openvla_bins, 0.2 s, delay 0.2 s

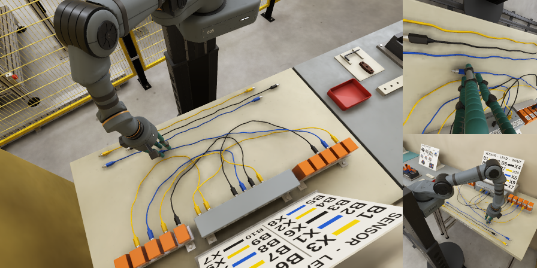R -149 60 870, 29 36 89, 20 -93 31, 30. Base. Camera 1683, -4 -45 -89

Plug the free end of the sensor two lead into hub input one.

128 128 128 128 128 128 59 128 128 128
